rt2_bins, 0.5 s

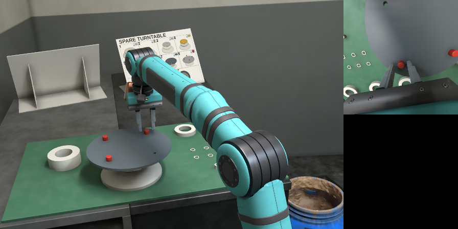R 821 91 138, 0 0 -100, 15 99 0, 33. Camera -316 416 701, 86 -31 -41, -37 -93 -5

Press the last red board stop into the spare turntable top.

0 89 56 126 128 128 128 178
